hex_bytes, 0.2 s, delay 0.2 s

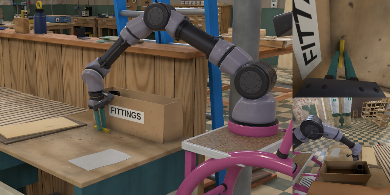R -195 560 1874, 11 99 11, -69 16 -70, 16. Camera 574, 0 22 98, 100 0 0

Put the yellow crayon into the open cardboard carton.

7F68028048087FB800E58
